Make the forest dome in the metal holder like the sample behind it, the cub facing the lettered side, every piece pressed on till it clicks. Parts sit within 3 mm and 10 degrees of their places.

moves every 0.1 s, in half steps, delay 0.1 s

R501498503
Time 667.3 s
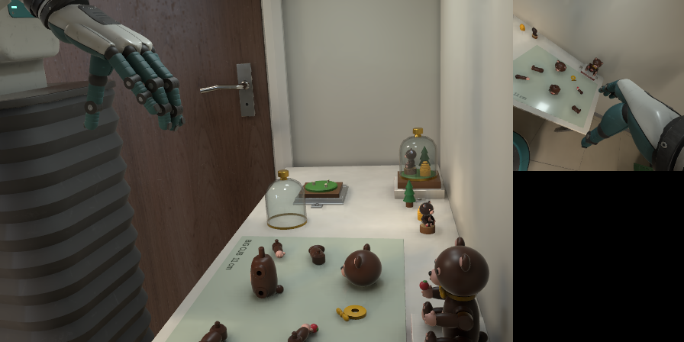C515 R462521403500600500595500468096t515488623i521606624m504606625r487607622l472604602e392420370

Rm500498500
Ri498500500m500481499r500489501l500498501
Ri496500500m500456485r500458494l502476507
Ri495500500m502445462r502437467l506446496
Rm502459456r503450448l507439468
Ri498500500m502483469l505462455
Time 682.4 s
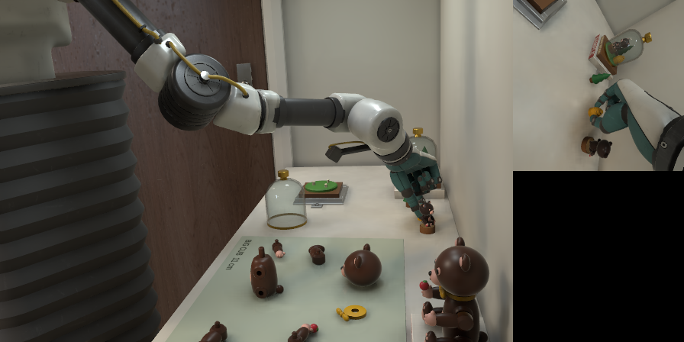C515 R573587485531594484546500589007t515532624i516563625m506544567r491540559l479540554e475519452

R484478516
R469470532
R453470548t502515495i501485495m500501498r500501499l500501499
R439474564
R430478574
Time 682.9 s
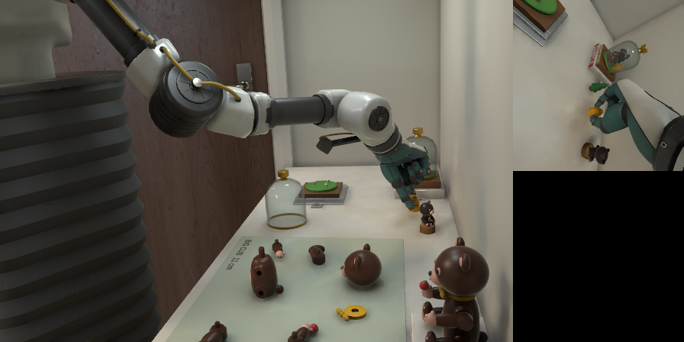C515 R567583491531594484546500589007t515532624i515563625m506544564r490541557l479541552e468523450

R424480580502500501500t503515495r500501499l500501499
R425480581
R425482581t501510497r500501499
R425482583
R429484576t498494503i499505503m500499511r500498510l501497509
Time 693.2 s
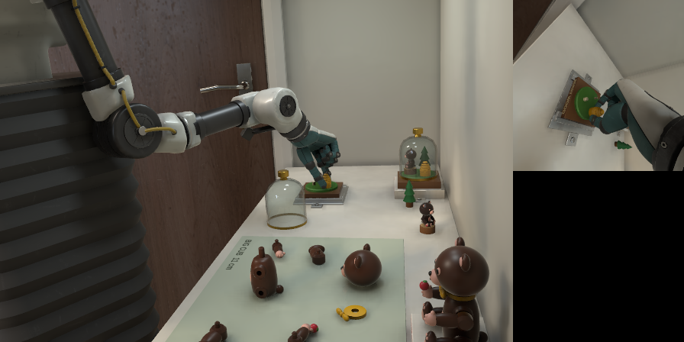C515 R533582529532594485546498589007t516531624i516561625m507545563r490543556l478542551e442535472

R500500500t501510497i502491497
R500498500t500499500i500501500
Rt500497500i500503500
Rt499496500i499505500
Rt499494500i499507500m500498503r500498503l500498504
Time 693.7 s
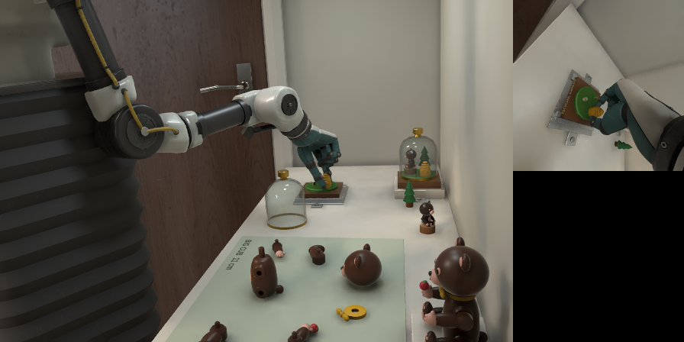C515 R533582529531594485546499589012t516528624i515564625m507545563r490543556l478542551e442535472

Rm500500506r500499503l500499503
R498492499t499495500i500505500m500500506r500498506l501498506
R503478497502502501500m499500506r500499503l500499503
R513464492503506503500m499499505l500500503
R533458483504512506500r500500502l500500502
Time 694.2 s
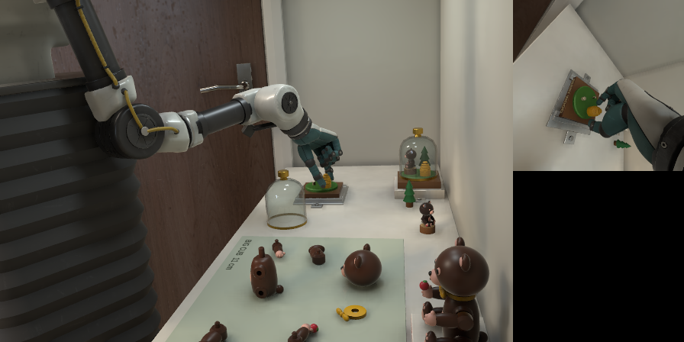C515 R534580528530594485547499588021t515521624i515572625m506544571r490541561l478540556e442535472

R552460470505518510500m500500502
R568466459508524513500r500500502
R576472453510528516500m500500501r500500502l500500501
R579478450512530516500r500500502
R579482452514530515500
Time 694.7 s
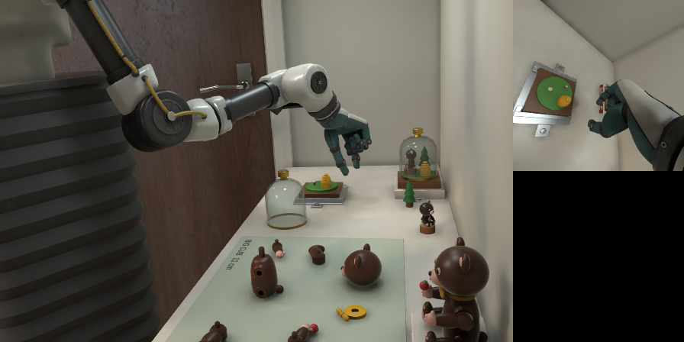C515 R550572518516598487565499576022t515521624i515572625m506543574r490541565l478540559e459529466

R579484450514530515500r500499501
R577486451513530513500r500499501l501499501
R572488454513528511500
R564498458512524508500
R551508466510518507500
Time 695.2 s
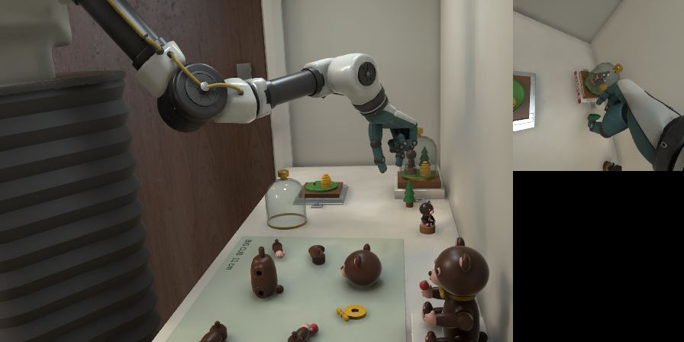C515 R567570508503600496580500560022t515521624i515572625m506543574r490540566l479539560e472522463

R533516477507514504500
R516514488
R503510497
hold
R496498501500500500500
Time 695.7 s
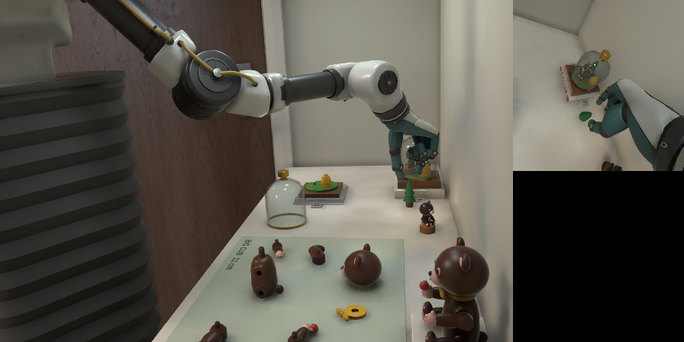C515 R574574504500600500585500553022t515521624i515572625m506543574r490540566l479539560e478517465

hold
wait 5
R496494499
hold
R496496499
hold
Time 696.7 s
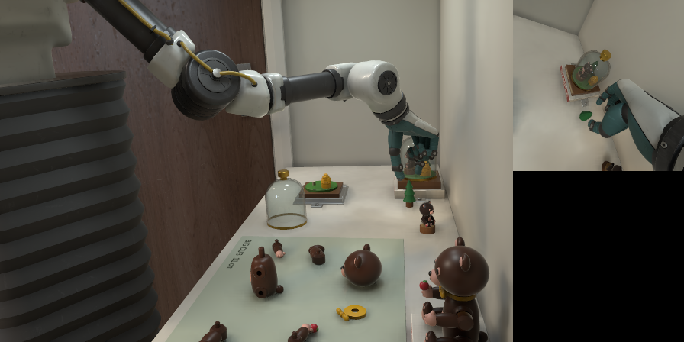C515 R574573504500600500585500553022t515521624i515572625m506543574r490540566l479539560e478517465

hold
R496506501
R496516501
R497528501
R498532499t500504500i500497500
R498530499l500500499
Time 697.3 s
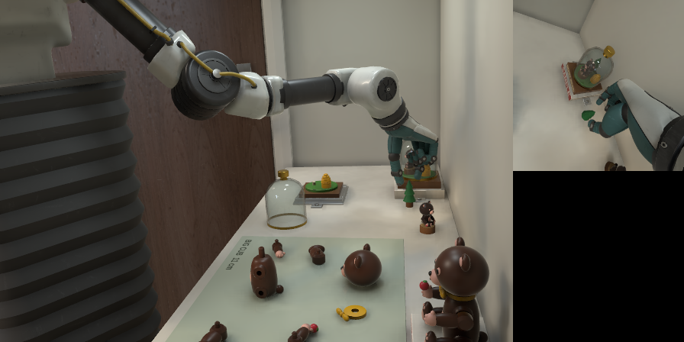C515 R573577504500600500585500553022t515521624i515572625m506543574r490540566l479539560e478517466

R496526501l500501500
R497518501t500504499i500496499
R497510501t500499500i500501500
R498500499t500504499i500495499m500500499r500500499l500500499
Rt501510498i501490498m500500497r500500497l500500497
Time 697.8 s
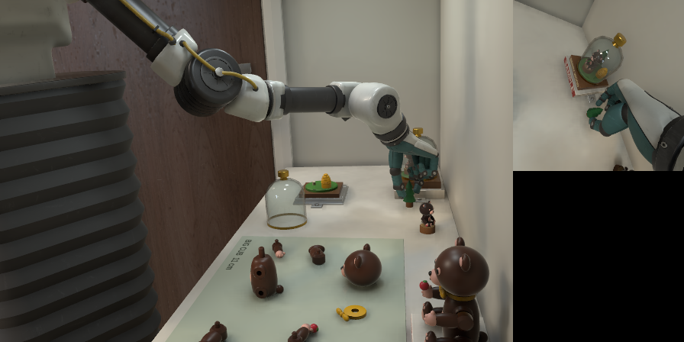C515 R574584504500600500585500553016t515526624i515569625m506543574r490540566l479540560e479517469

Rt501514497i502486497l501500497
Rt499499501i499501501m500501502r500500501l500499501
Rt499497501i499502501
Rt500503499i500496499m500501500r500501500l500500501
Rt501513496i502487496m500500497r500500497l501501497
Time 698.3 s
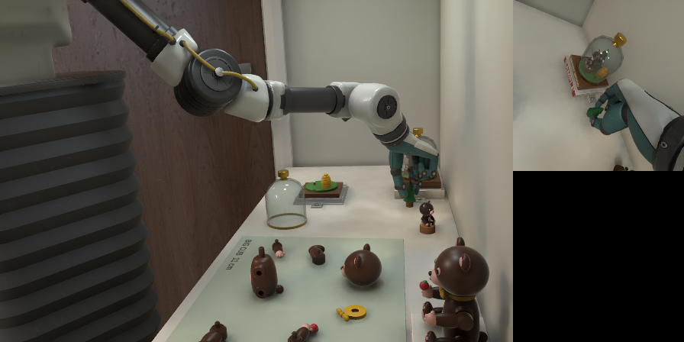C515 R573584504500600500585500553010t515529624i515565625m506544574r490540565l478539559e479517469

Rt501513496i502487496r500500497
Rt501512497m500500497r500500497
Rm500500497r500500497l500500498
Rm500500497l500500498
Rt502512497m500500497r500500497l500501498
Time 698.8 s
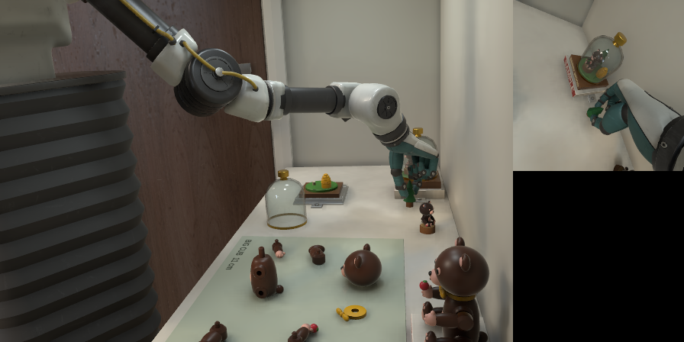C515 R573584504500600500585500553006t515532623i516562624m506544569r490540561l479540555e479517469

Rm500500497l500501498
hold
Ri501488497m500500497r500501498l500501498
R490488505
R481476513
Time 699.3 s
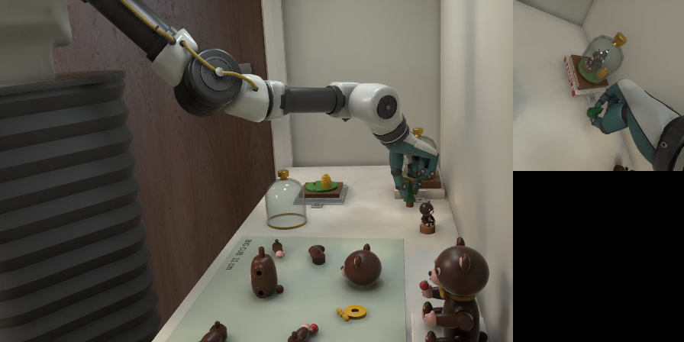C515 R573584504500600500585500553006t515532623i515562625m506544564r490541558l478541552e478517469

R464466528t501514496i502487496m500501499r499501499
R446464543
R428464561
R418466570i502486496r500502499l500500499
R413466575
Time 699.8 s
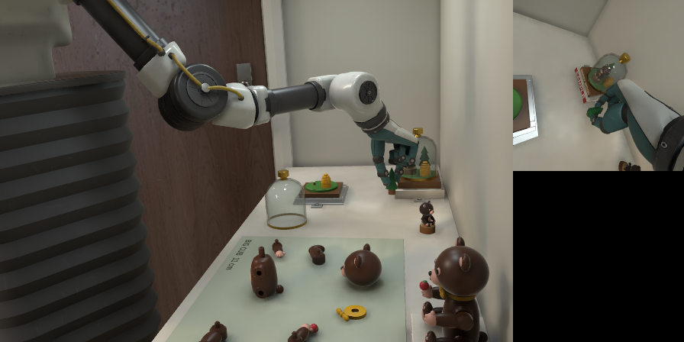C515 R562577513500600500585500553006t515533624i515562625m507545563r490542556l478542551e467525467

R410468578500500500500
R413470575
R418478570
R431490558500500500500
R445506545
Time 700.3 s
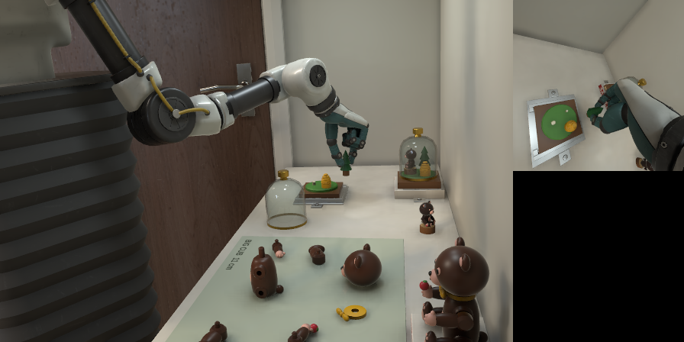C515 R541570531501600500585499553006t515533624i515562625m507545563r490543556l478542551e452531477

R465514529
R482516515
R494510504
hold
hold
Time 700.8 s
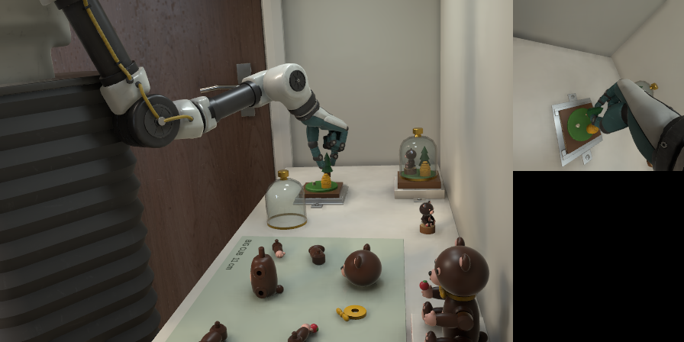C515 R535574537501600500585499553006t515533624i515562625m507545563r490543556l478542551e448532481

hold
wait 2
R498498499501500498500
R498500499503500499500
R498504499
R498506499
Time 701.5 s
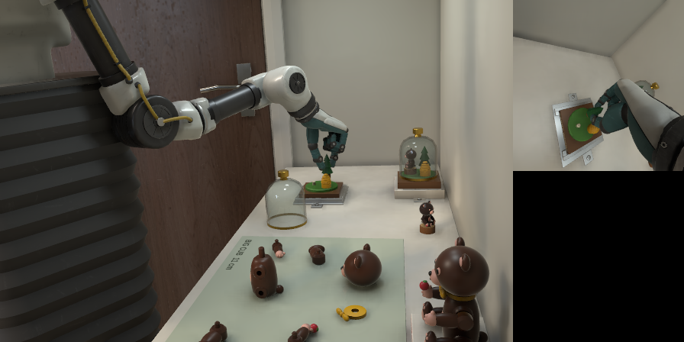C515 R535574536501600501585498553006t515533624i515562625m507545563r490543556l478542551e448532480

R498508499
R498508499
R497508501
hold
hold
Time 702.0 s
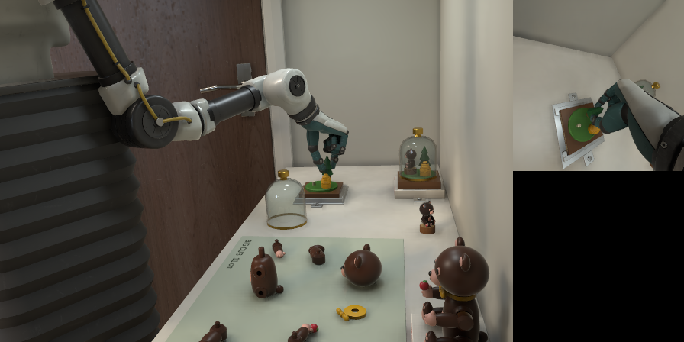C515 R535575537502600501585498553006t515533624i515562625m507545563r490543556l478542551e448532480

R498508499
hold
R498502499
R496494501
R496490501
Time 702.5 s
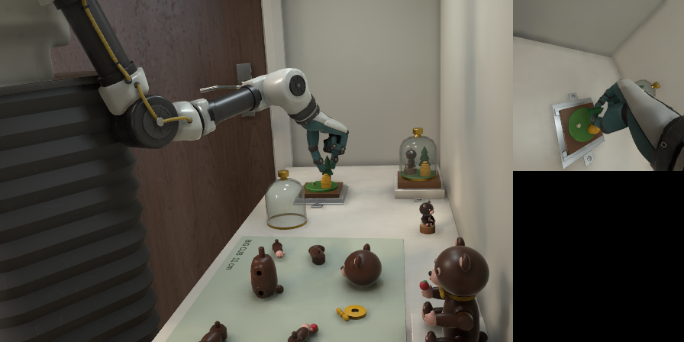C515 R536575536501600501585498553006t515533624i515562625m507545563r490543556l478542551e448532480

R495490503
hold
hold
R497498501
R497502501
